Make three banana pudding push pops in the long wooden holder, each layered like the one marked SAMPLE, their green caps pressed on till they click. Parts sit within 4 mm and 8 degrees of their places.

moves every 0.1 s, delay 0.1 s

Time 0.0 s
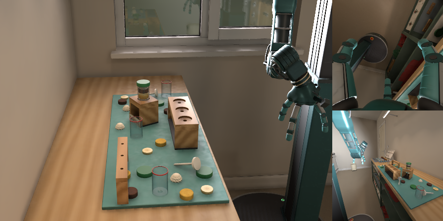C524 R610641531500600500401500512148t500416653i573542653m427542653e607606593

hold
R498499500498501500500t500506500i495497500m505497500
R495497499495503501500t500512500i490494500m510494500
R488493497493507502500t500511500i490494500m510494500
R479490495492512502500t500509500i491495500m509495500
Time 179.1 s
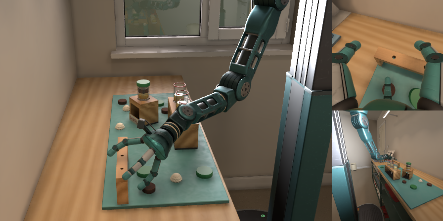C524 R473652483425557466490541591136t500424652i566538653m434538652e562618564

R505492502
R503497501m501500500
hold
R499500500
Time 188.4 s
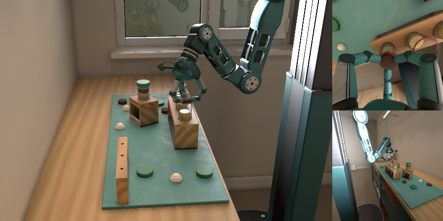C524 R519632564500600501573499569035t500474636i522513636m478513636e577621589

Rt500495500i505503500m495503500
Rt500495500m495503500
Rt500496500
hold
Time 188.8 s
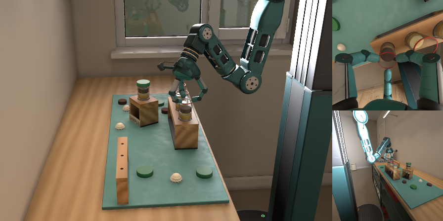C524 R519632564500600501573499569045t500469636i527515636m473515636e577621589

hold
hold
R499490501499500501500t500499501i501501501m499500501
R497481505499499503500
R489480520501497506500t500500501
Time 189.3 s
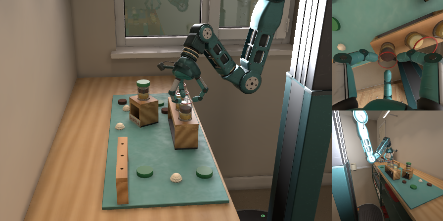C524 R518630565499600500573501569048t500467637i528516637m472516637e575620589

R480486538504494508500
R474491554506492510500
R472495564507491511500
R475499568508491511500
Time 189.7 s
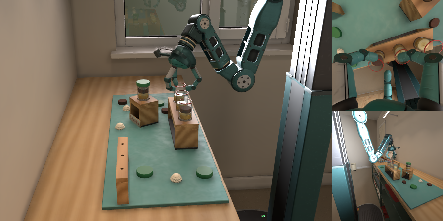C524 R510624582486599505566505575049t500467637i528516637m472516637e570619594

R478501569508492510500
R482503570508493509500
R485508570507493508500
R488519568505494505500
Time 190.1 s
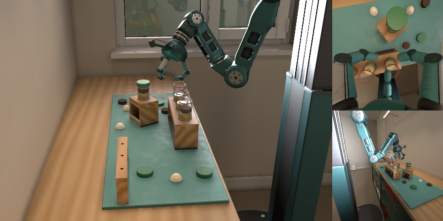C524 R501625611472595513556505583049t500468637i528516637m472516637e570618603

R490530562502495500500
R494546548498496492500
R497559532494498486500
R502563514493499482500
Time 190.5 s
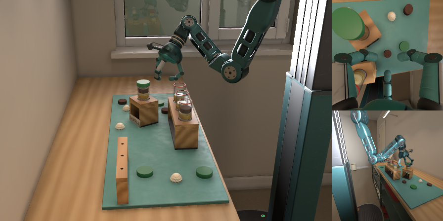C524 R498640635475596510550504587049t500468637i528516637m472516637e568616611

R506558501493499481500
R507545494495499485500
R505530495497499491500
R504515497499499496500
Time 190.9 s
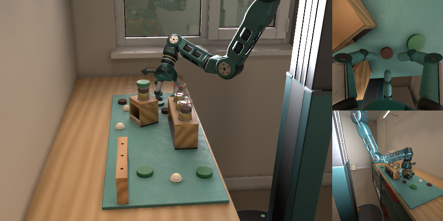C524 R501662635498600500549501587049t500468637i528516637m472516637e564615613

R502505499
hold
hold
R501511501
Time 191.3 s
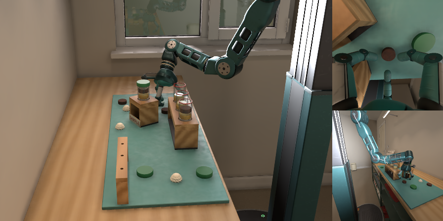C524 R502664635500600500549500587049t500468637i528516637m472516637e564615613

R502523502t500502499i498499499m502499499
R502526501t500508499i493496499m507496499
R501520500t500511499i490494499m510494499
R500511500t500503499i496498498m504498498
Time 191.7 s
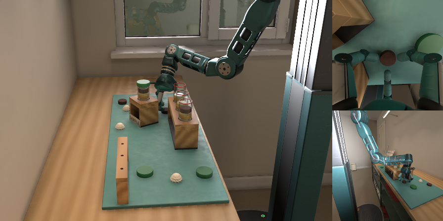C524 R502672636500600499549500587040t500472637i525514637m475514637e565615613

R500504500501500500500t500499500i500500499m501500500
Rt500501499i497498498m503499498
Rt500505498i494497498m505497498
hold
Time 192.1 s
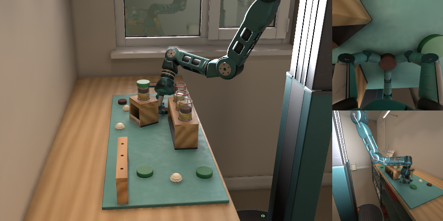C524 R502674636500600500549500587035t500474636i523513636m478513636e565615613

Rm505497498
R500498500500500501500
R499485500500500502500
R498469501501500504500
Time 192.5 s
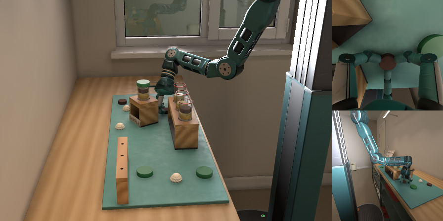C524 R502672635499600500549500587033t500475636i522513636m478513636e565615613

R498453501503501507500
R500445500504501508500
R503451498504501507500
R504462495504504504500
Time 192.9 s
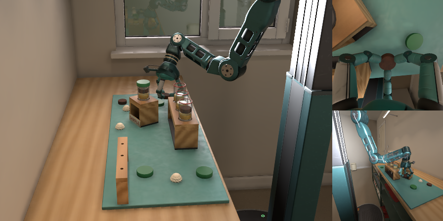C524 R502652636489599506550501587033t500476636i522512636m479512636e568616611

R504468489503511499500
R503470483503519496500
R504470477501524496500
R505468472500527497500
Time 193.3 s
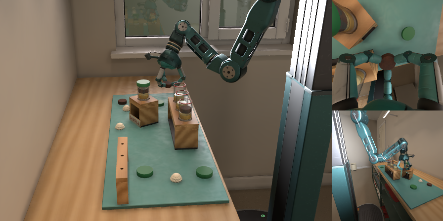C524 R503639630493599512569496572032t500476636i521512636m479512636e567617608

R507467468497528499500
R508468466495529502500
R511474466493527503500
R513480468492523503500
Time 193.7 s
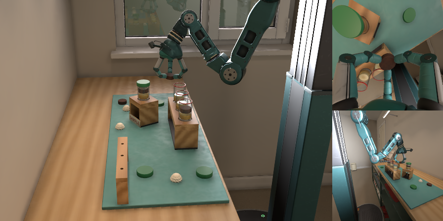C524 R507626616496600508592501540032t500476636i521512636m479512636e567618603

R518491474493517500500
R521501481494511497500
R518509490496505496500
R511513496
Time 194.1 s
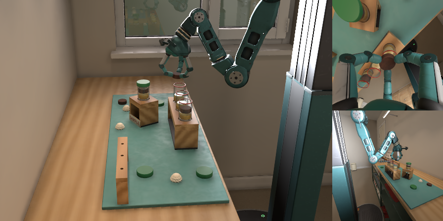C524 R514625607498600500597502523032t500476635i521512636m479512636e572619600

R504510499500500498500
R501504500
hold
hold
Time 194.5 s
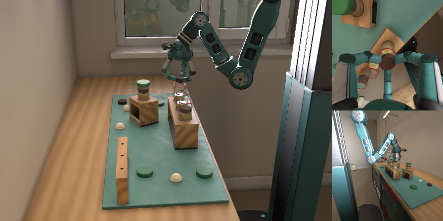C524 R515628607500600500597500523032t500476635i521512636m479512636e574620599

R500505500
R500510500
R500512500
R499509500i497498499m503498499
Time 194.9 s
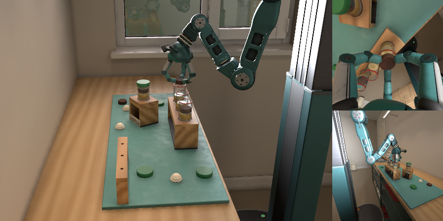C524 R515631607500600500597500523032t500476635i521512636m479512636e577621598

Rt500501500i499499500m501499500
R500502500t500499500i501500500m499500500
Rt500498500i501501500m499501500
Rt500498500i502501500m498501500
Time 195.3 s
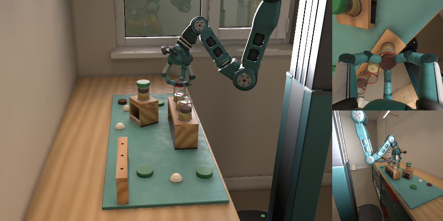C524 R515632607500600500597500523035t500475636i522513636m478513636e578621598

Rt500497500i502501500m498501500
Rt500495500i504503500m495503500
Rt500495500
Ri503502500
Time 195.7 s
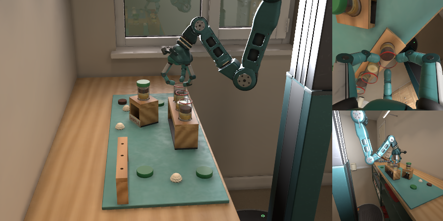C524 R515632607500600500597500523044t500470636i526515636m474515636e578621598

Rt500498501
hold
hold
R499491501500500501500t500499501i501501501m499500501
R496483502500500502500
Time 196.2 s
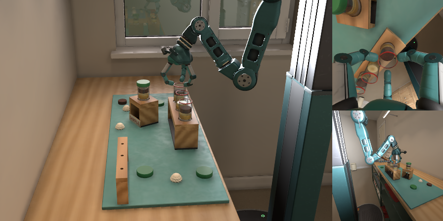C524 R515631607499600500597501523047t500468637i528516637m472516637e577621598

R483485507
R468492514499501501500
R452498523499503501500
R443501529499504501500
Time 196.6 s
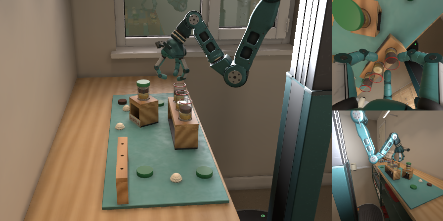C524 R503627613497600499598503521049t500467637i528516637m472516637e565617602

R440502534500504501500
R441501536500504501500
R442500539500504501500
R445500541500504500500
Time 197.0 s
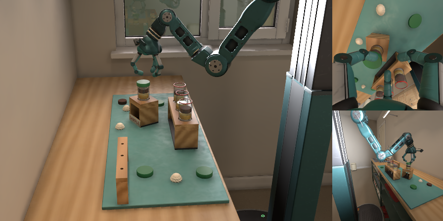C524 R479627627498600498599502515049t500467637i528516637m472516637e548607611

R449500544500505500500
R453500545501505501500
R460500545501505501500
R466500543501505500500
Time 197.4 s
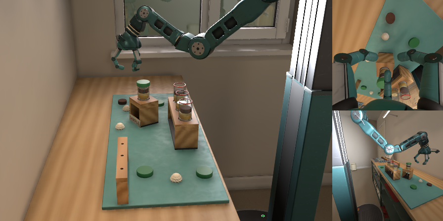C524 R460628646499600498600501509049t500467637i528516637m472516637e534592622

R475501538501505500500
R483503532502505500500
R490507523
R494508514501502501500
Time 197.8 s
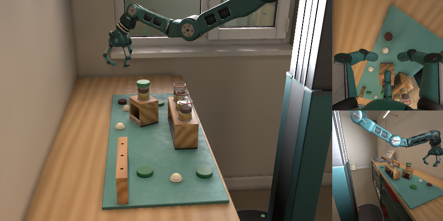C524 R452629660501600499600499502049t500467637i528516637m472516637e527578629

R497506506
hold
R500501500
hold
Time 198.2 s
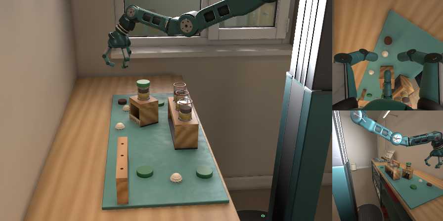C524 R451630661500600499600500502049t500467637i528516637m472516637e527577630

hold
hold
R500501500
R500506500e500506500
R500513500e500513500
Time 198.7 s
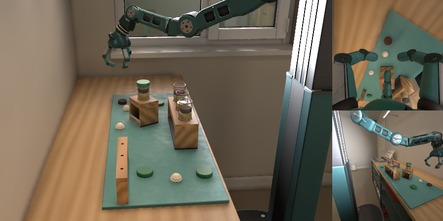C524 R451631661500600500600500502049t500467637i528516637m472516637e527578630

R501521499e500519500
R500524500e500519500
R500523500e499519500
R500520500e499519500
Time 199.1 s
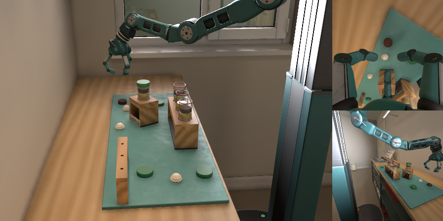C524 R451641661500600500600500502049t500467637i528516637m472516637e527586630

R500518500e500519500
R500519500e500519500
R500518500e499519500
R500519500e499520500
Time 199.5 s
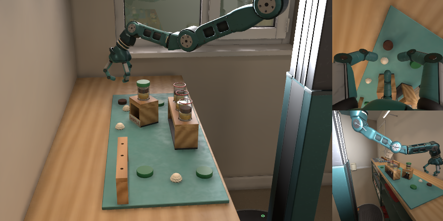C524 R451649661500600500600500502049t500467637i528516637m472516637e527594630

R500520500e500521500
R500521500e500521500
R500521499e500521500
R500520499e500520500
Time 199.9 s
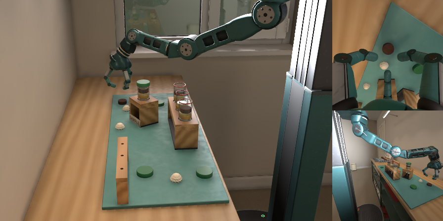C524 R451657661500600500600500502049t500467637i528516637m472516637e527602630

R500519500e500519500
R500516500e499519500
R500511500e499518500
hold
